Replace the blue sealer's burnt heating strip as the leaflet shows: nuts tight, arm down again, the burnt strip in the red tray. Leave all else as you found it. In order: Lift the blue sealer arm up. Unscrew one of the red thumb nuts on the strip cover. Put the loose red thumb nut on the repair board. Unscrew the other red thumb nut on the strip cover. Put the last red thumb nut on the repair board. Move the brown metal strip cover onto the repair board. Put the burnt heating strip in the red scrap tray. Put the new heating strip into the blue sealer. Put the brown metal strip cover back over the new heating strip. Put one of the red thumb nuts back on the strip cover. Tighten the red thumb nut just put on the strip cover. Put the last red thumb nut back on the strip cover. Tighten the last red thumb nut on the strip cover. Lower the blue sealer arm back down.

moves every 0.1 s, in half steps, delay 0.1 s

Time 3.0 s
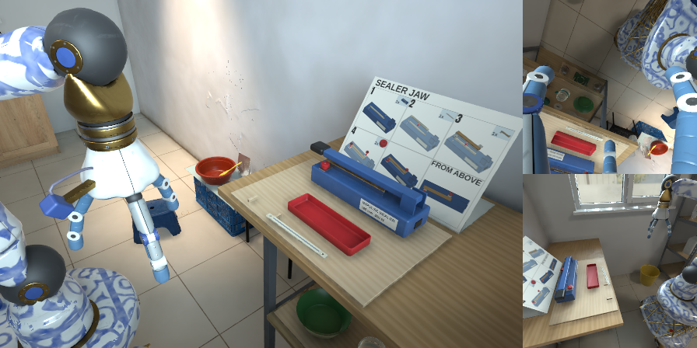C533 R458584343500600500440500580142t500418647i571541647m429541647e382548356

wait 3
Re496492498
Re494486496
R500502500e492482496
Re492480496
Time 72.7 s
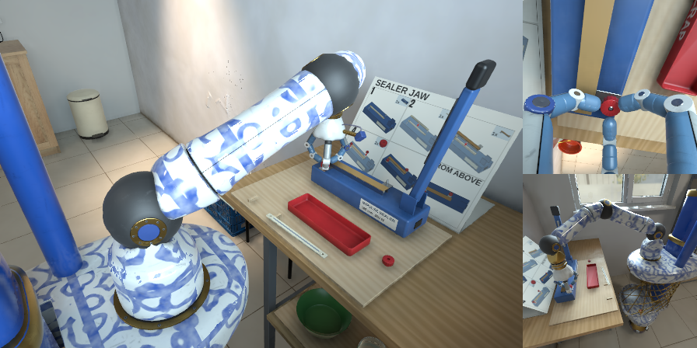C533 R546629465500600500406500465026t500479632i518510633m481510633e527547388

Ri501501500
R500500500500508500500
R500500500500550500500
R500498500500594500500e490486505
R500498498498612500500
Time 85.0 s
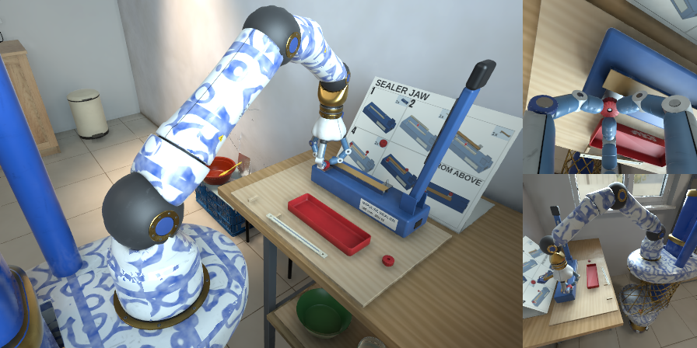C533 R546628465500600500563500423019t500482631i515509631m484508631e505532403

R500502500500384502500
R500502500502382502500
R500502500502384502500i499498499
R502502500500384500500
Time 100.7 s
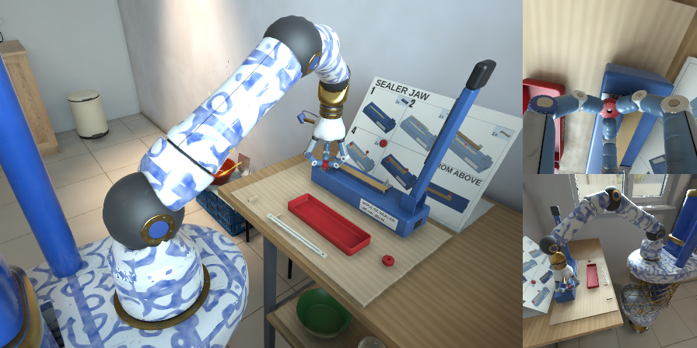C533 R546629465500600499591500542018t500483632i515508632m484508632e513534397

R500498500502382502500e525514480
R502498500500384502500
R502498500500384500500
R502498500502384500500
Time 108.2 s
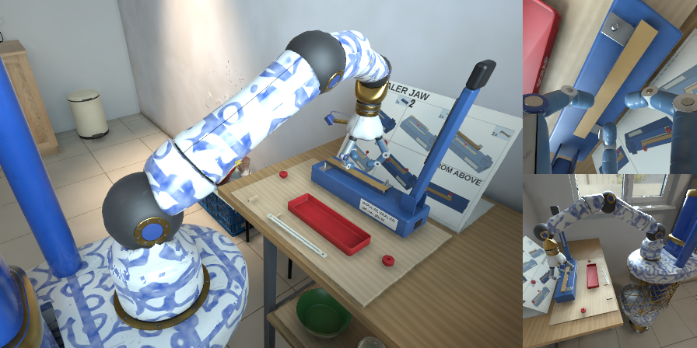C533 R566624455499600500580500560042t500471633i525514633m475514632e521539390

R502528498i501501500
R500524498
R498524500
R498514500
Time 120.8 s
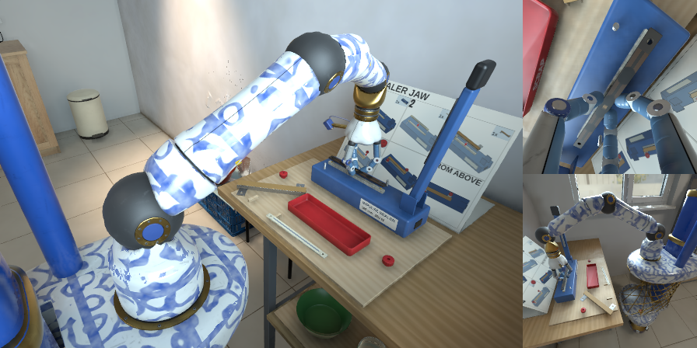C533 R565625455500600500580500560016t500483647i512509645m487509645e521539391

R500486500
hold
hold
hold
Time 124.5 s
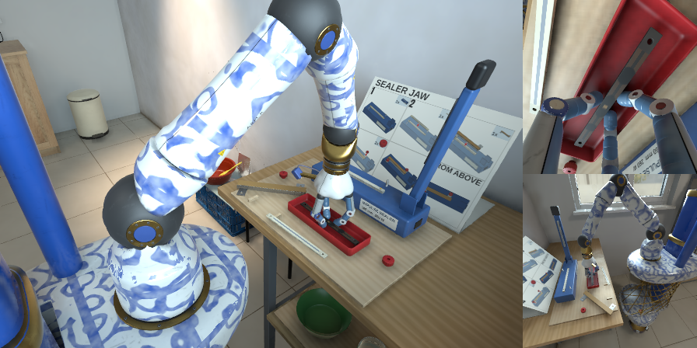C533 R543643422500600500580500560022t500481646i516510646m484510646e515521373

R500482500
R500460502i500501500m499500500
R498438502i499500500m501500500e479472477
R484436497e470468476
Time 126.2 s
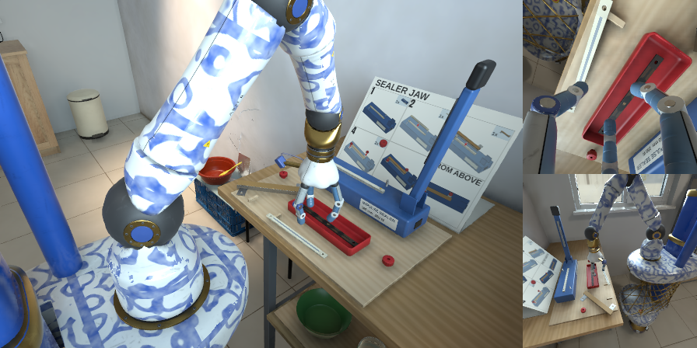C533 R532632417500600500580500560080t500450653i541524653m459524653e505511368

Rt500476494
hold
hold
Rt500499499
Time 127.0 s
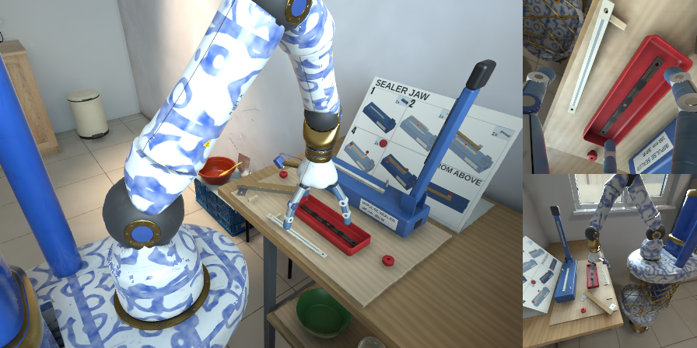C533 R531633417500600500580500560140t500422647i568539647m433539647e504511368

R440506494500492500500t500509499i491495499m509495499
R440506494500490500500t500506500i491495499m509495499
R454506495t500505500i491495499m510495499
R470504498500496502500t500505500i490494500m511494500
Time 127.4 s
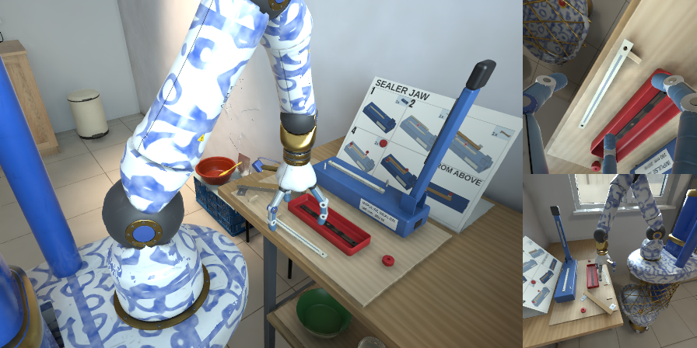C533 R519634416500600500576500565112t500435646i555532646m445531646e499508369

Rt500506500i489494500m511493500
Rt500507500i489494500m511493500
Rt500508500i489494498m511494497
Rt500509500i489494494m511494493
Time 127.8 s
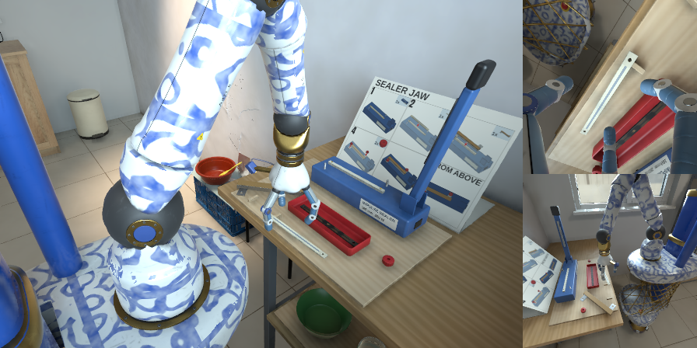C533 R516634416500600500575500566086t500443647i542525646m459524646e498508369

Rt500509500i490494490m511494488
Rt500509500i489493489m510494490
Rt500511494i490494492m509494493
Rt500512490i491495496m507496497
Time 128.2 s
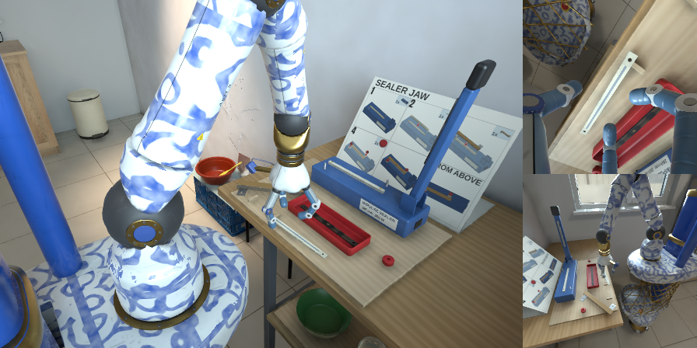C533 R516634416500600500575500566057t500454646i528516635m473516634e498508369

Rt500512488i498499499m503498500
Rt500512492i497498500m503499500
Rt500509496i498499500
Rt500507499
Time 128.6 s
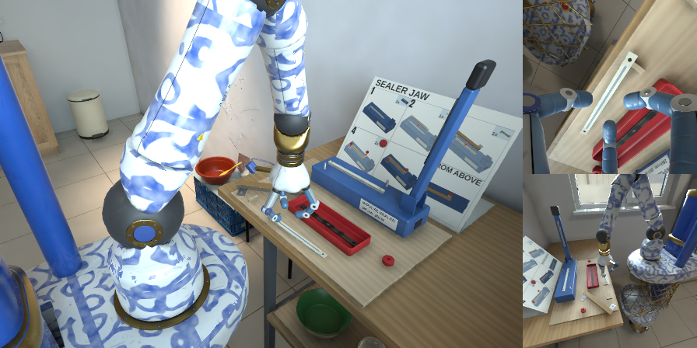C533 R516634416499600500575500566037t500471634i522513633m478513633e498508369

Rt500496502i495497498m505497498
Rt500504497i485491490m515491490
R502502498t500502499i501501500m499501500
R511520489
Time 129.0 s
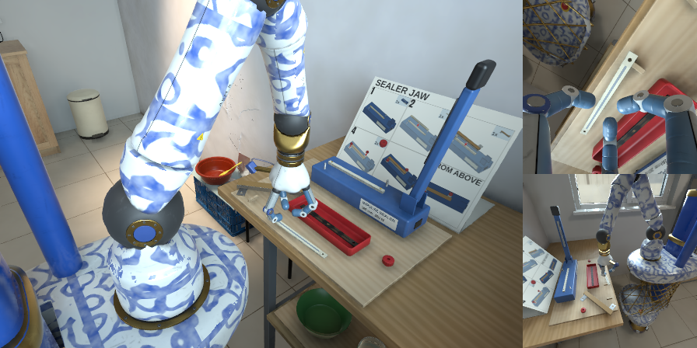C533 R516634416500600500575500566021t500474632i513507628m487507628e498508369

R525542482m491505505
R527546482
R519536487500502498500
R509526491
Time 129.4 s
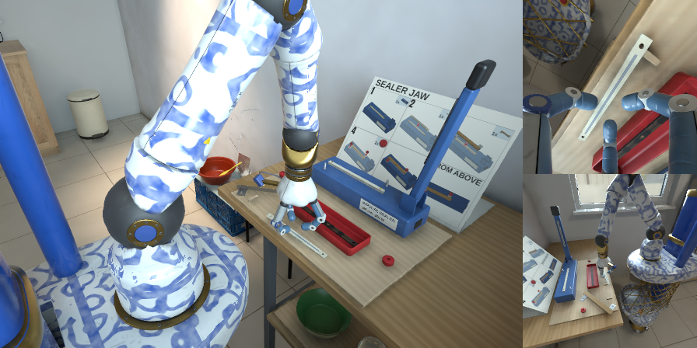C533 R521642413499600500575501566033t500475633i521512632m479512632e504511371

R506522496
R504520498
R500516500500500500500e514512505
R498510500
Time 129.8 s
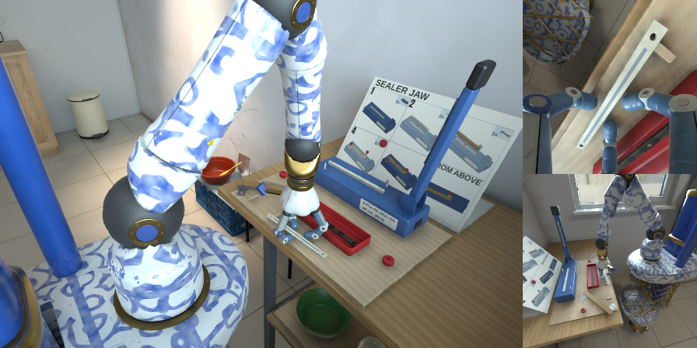C533 R522647412500600500576500565033t500475633i521512632m479512633e506514373

hold
hold
R500496498504500504500
R502492498508500507500i501500500
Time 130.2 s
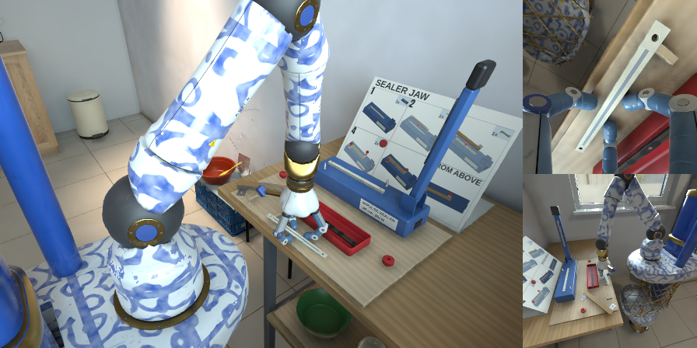C533 R522648412499600501576500565033t500475633i521513632m478513632e508515372

R502492498
hold
hold
hold
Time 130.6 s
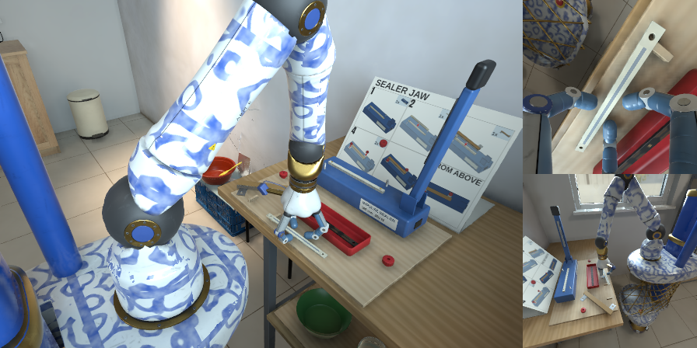C533 R522647412497600504576500565034t500475633i522513632m478513633e509515369

Rt500503500i498499500m502499500
Rt500509500i493496500m507496500
Rt500501500i499499500m501499500
Rt500502498i496498498m504498498
Rt500502500i497498500m504498500
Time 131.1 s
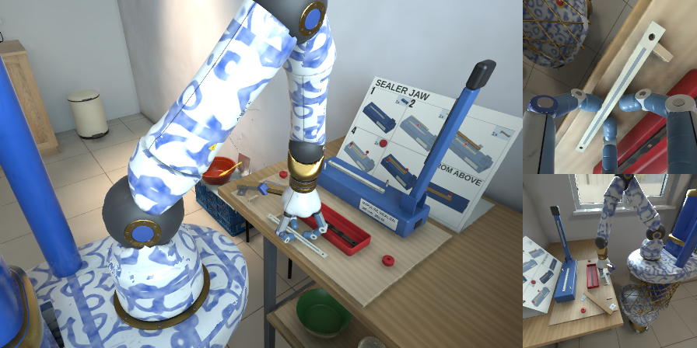C533 R522647412497600504576500565024t500481633i518510633m482510633e509515369

hold
Rt500503501i497498501m503498501
Rt500499500i499500500m500499500
Rt500501498i498499498m503498497
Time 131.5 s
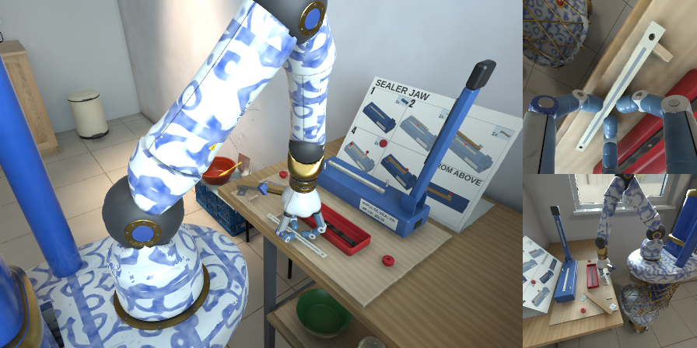C533 R522647412497600504576500565018t500482633i515508633m485509633e509515369

Rt500502498i497498498
Rt500503498i497498498m504497497
Rt500503499m503497499
hold
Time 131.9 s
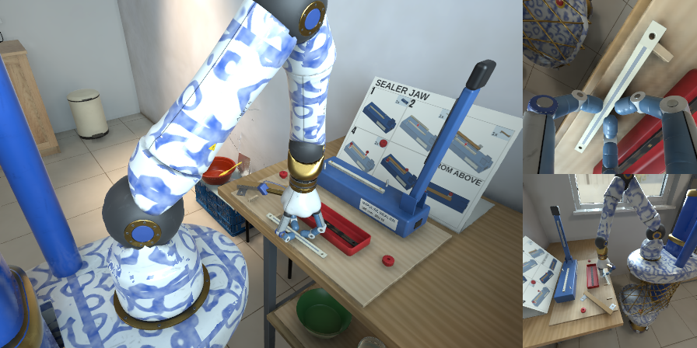C533 R522647412497600504576500565015t500482632i513508631m487508631e509515369

hold
hold
hold
hold
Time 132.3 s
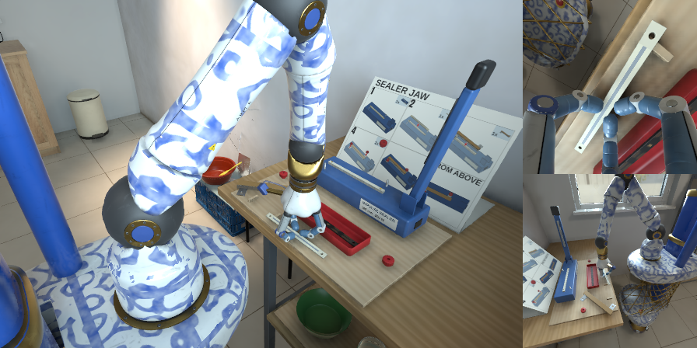C533 R522647412497600504576500565014t500483632i512507631m488507631e509515369

hold
R500500502
R500496502
R500490500
R500486498
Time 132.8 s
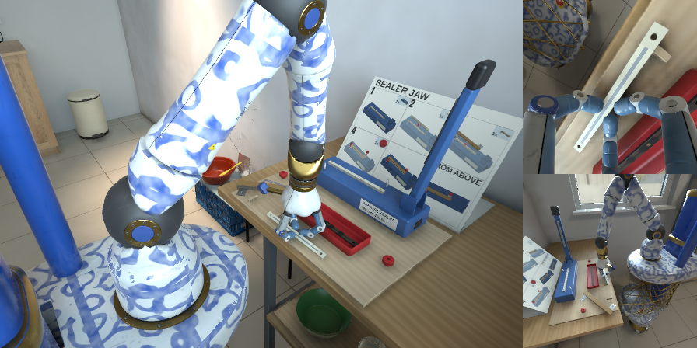C533 R522646412497600504576500565014t500483632i512507631m489507631e509515369

R500482500
R500480500
R500482500
R500490500
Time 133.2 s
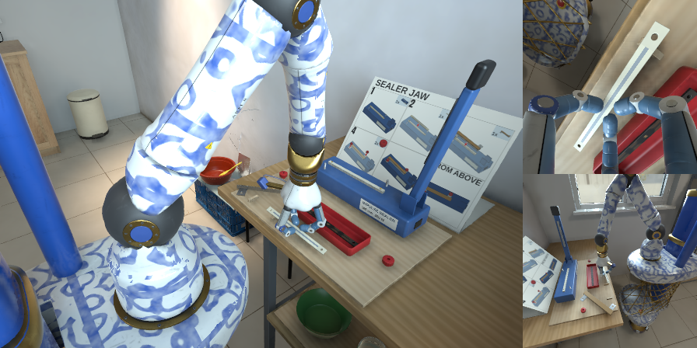C533 R522642412497600504576500565013t500483632i512507630m489507631e507513367

hold
R500498500
hold
R502494500
R506472506500500502500
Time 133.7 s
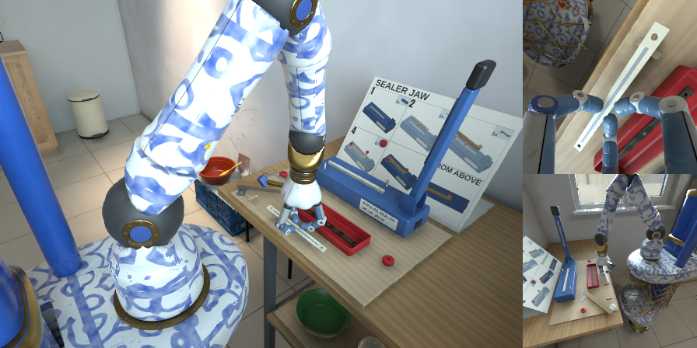C533 R522641412497600504576500565013t500483632i512507630m489507631e506512366

R513450515498500504500
R531448540494502504500
R548458565490502505500
R557466577488502505500
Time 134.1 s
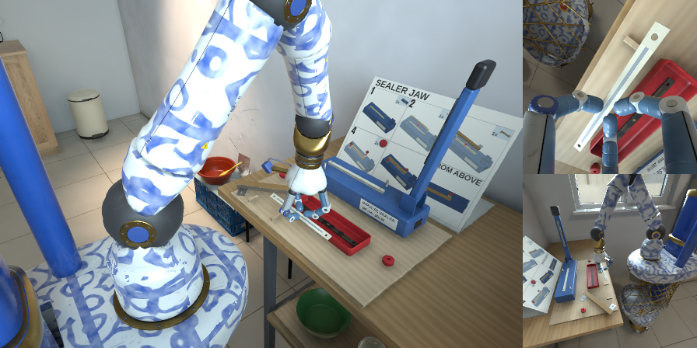C533 R525633416495600502576503565013t500483632i512507630m489507631e505511365

R559470577490502505500
R563474578490502507500
R567476578490504507500
R569480574490504505500e542570558
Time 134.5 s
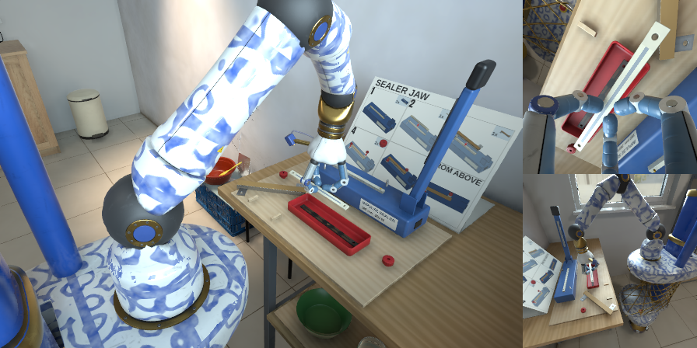C533 R538625432490599494577512563013t500483632i512507630m489507631e513520375

R569482572494502504500
R573486572496502504500
R572490570498502502500
R566500562t500503499i498499500m502499499
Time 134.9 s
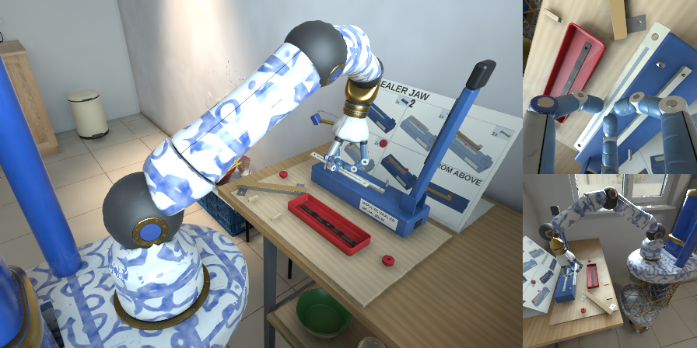C533 R553621448484598489577519560013t500483632i512507630m489507631e521537389

R557508553500502498500
R536526534
R515542515t500504498i498498499m502498499
R506530504
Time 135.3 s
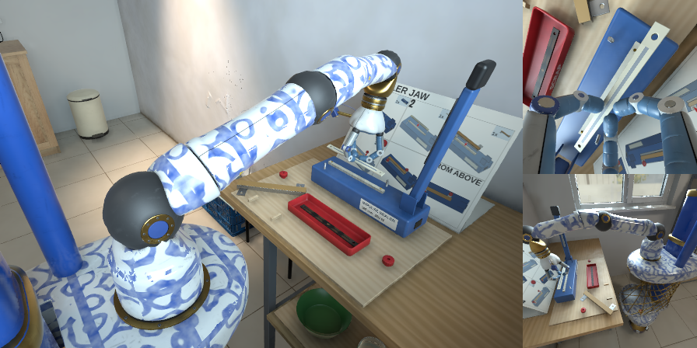C533 R565623459483598488578521559012t500483633i511507631m490507631e522559404

hold
hold
R500498500500500498500
R500500500
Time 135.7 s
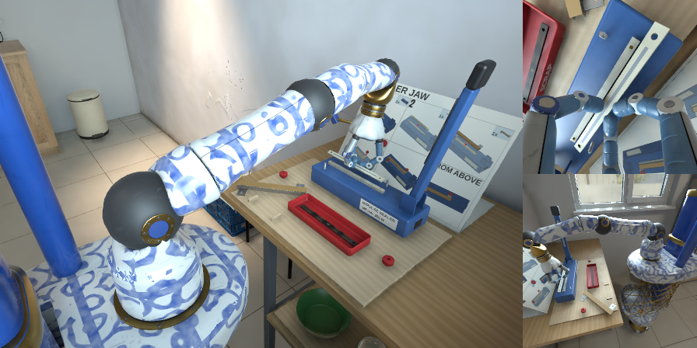C533 R565627459484598488578520559011t500484633i510507630m490507631e522562405

hold
R500500498
R501502488
R501504476
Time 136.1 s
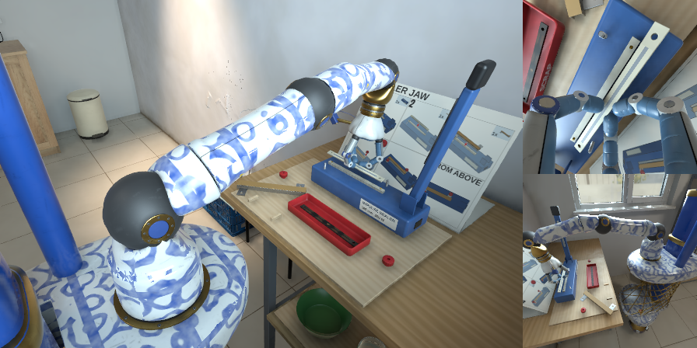C533 R565627459485598488578519559011t500484633i510507630m490507631e522561405

R498506474502502500500
R499506480
R499508490
R500510496500500502500
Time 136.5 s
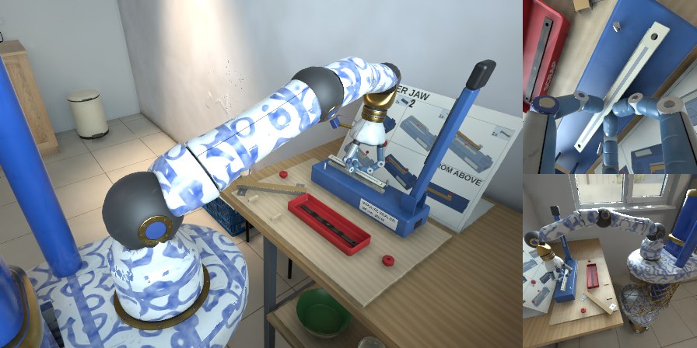C533 R565628454485598489579519559011t500484633i510507630m490507631e524554399

R500510500
R500508500
R500506500
hold
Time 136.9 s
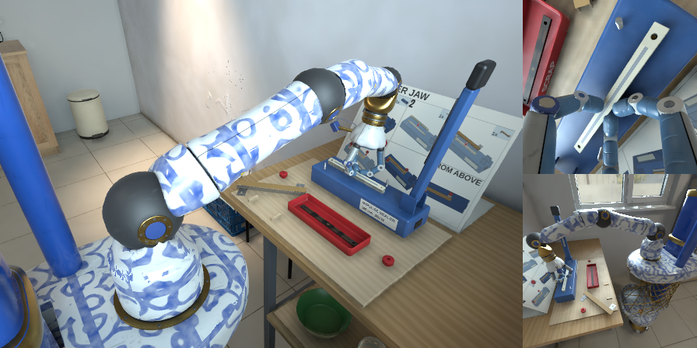C533 R565630454484598489579519559011t500484633i510507630m490507630e525555399

hold
Rt500503498i500499500m500499500
Rt500499499i504501501m496501501
Rt500494500i509504502m491504502
Rt500493500i510505502m489505502
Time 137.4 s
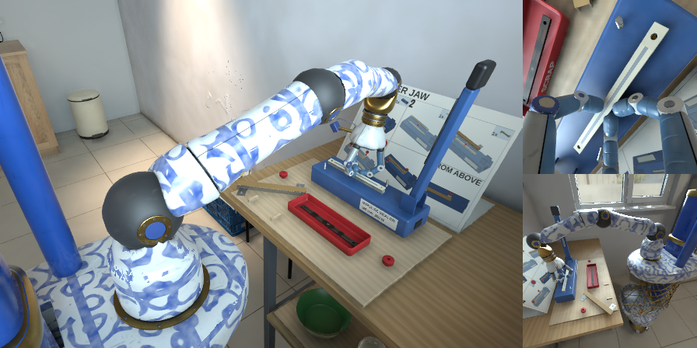C533 R565631454484598489579519559011t500483633i510507631m490507630e525555399

Rt500494500i508504501
hold
hold
hold
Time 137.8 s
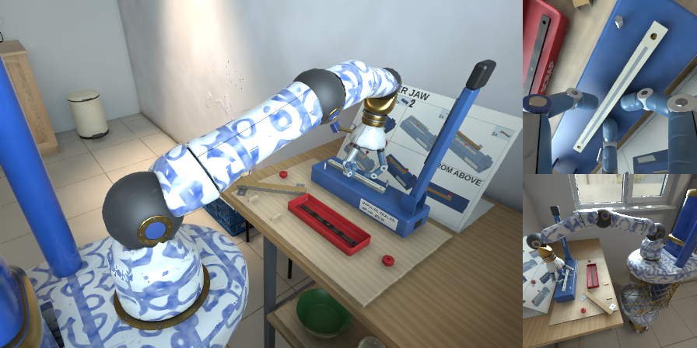C533 R565631454484598489579519559031t500476632i521512632m480512632e525555399

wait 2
R500496500
R500486500
R494472500
R486456501
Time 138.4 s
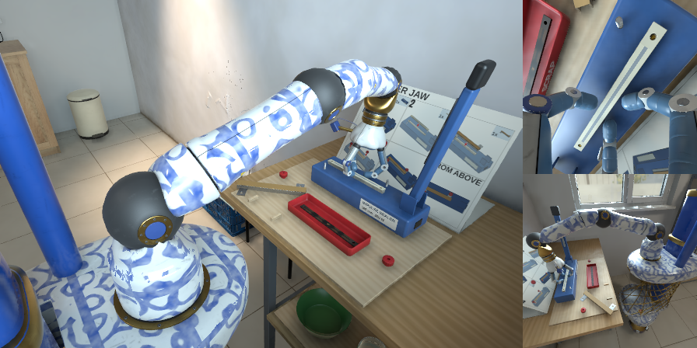C533 R565630454484598489579519559032t500475632i521512632m479512632e525555399

R466456504504492496500
R430476508509478491500e481414457
R402494510515468487500
R394506508515466485500
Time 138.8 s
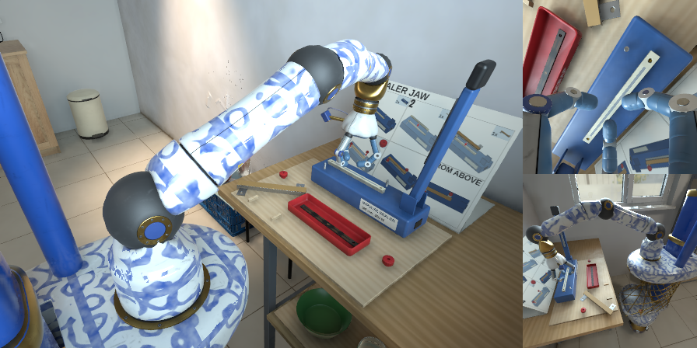C533 R557623455488599491575515565032t500476632i521512632m479512632e522542394

R394514508511468489500
R394518510510468493500
R396522510506468496500
R398524508502466498500
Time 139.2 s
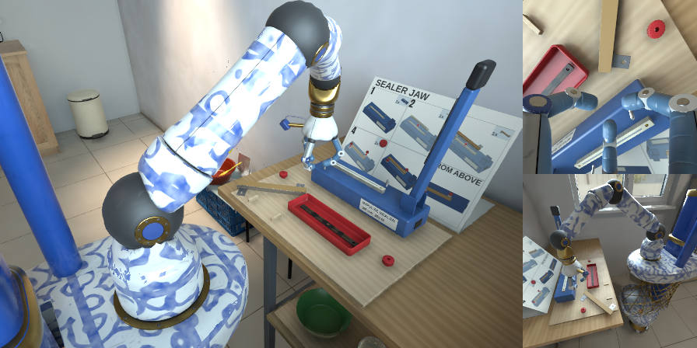C533 R535625458499600499557501582032t500476632i521512632m479512632e513527389

R398526508500466502500
R400528508500468502500
R410526507500472502500
R428522506500476502500
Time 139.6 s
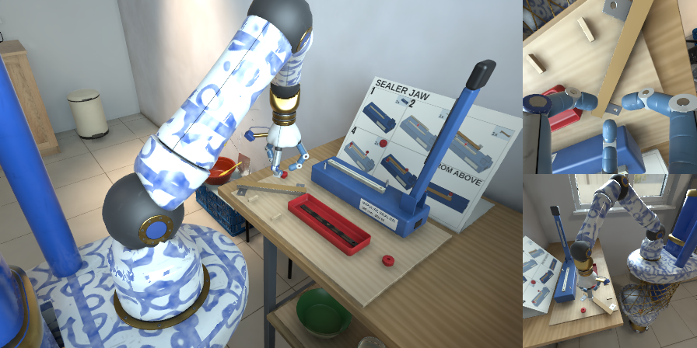C533 R513631460500600500534500594032t500476632i521512632m479512632e507524392

R452516503500484502500e495506512
R478506501e502504504
R494500500
R500500500500500500500
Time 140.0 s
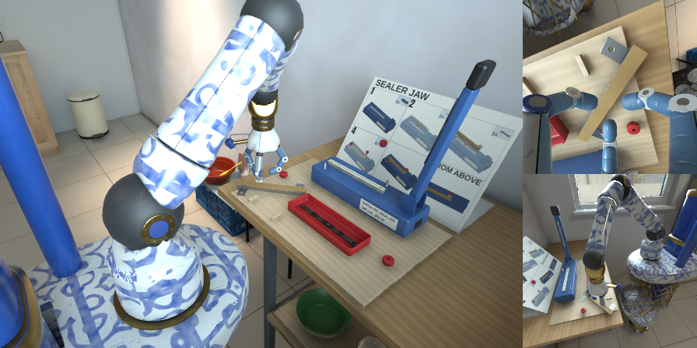C533 R502635461500600500522500597032t500476632i521512632m479512632e505525395

hold
R508508502t500495500i504503500m496503500
R524522505500498500500t500493500i506504500m494504500
R532532506
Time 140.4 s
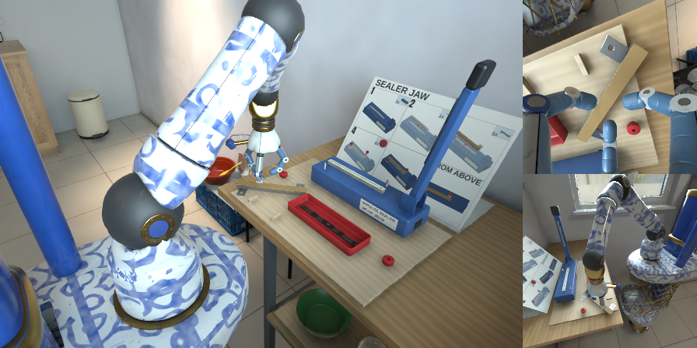C533 R503636461500600500522500597037t500473632i523513632m477513632e506525396

R526530506
R516526503
R508524502
R504522502
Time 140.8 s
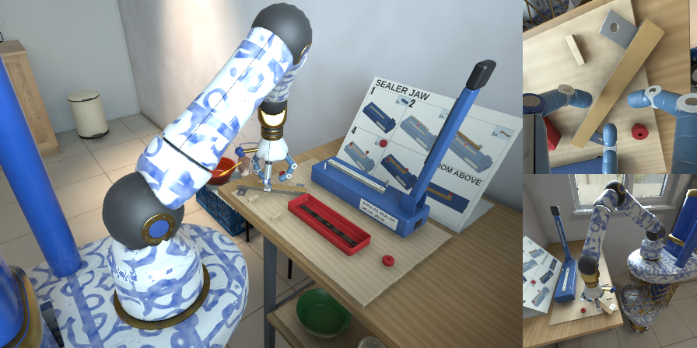C533 R508643462500600499522501598046t500468632i527516632m473516633e509530398

R502522500
R500518498
hold
R500500500
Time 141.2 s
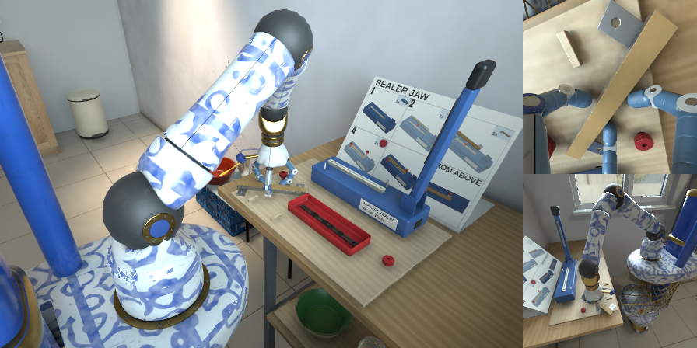C533 R508647462500600500521500598046t500468632i527516632m473516633e510533400

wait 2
Rt500504500i496498500m504497500
Rt500509500
Ri496497500m504497500
Ri496497500m504498500
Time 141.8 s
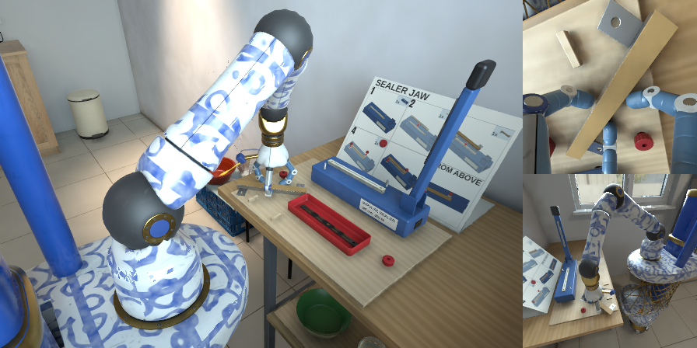C533 R508647462500600500522500598040t500473632i525515632m476514633e510533400

Rt500498500i496497500m504498500
Rt500499500i499500500m501499500
R500500500t500502498i498499498m502498498
Ri498499498m502498498
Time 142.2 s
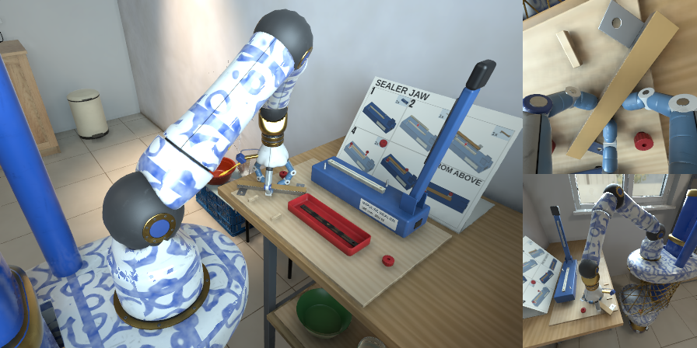C533 R508647462500600500521500598033t500475633i521512633m479512633e510532400

R500496500t500503499i497498498m503498498
R500486500i498498499
R500478500
R500476500t500503499
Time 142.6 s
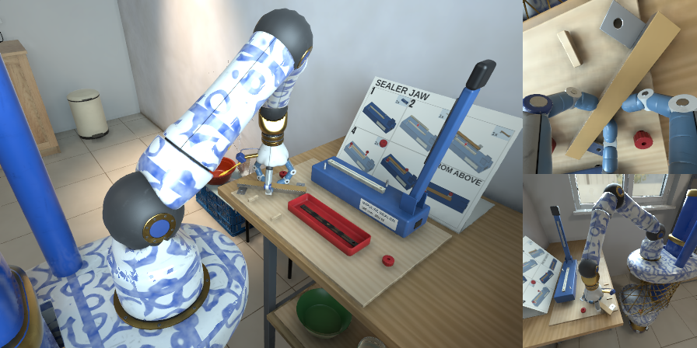C533 R508646462500600500521500598030t500476632i520512631m481512631e510532399

R500482498i499498500
R500490498
R500496500
hold
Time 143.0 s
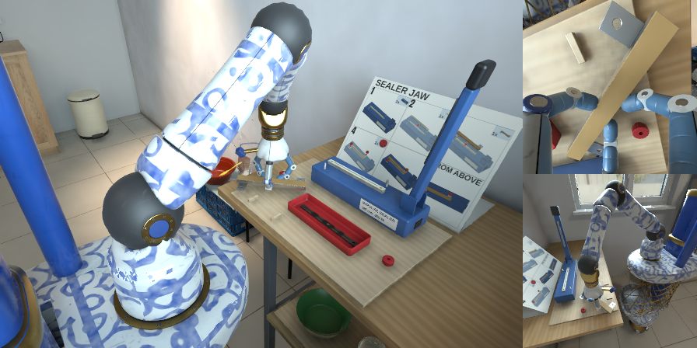C533 R508642462500600500522500598030t500476632i519512632m481512631e509530398

hold
R502466500
R510434497500502500500
R535424484500520500500e499468458
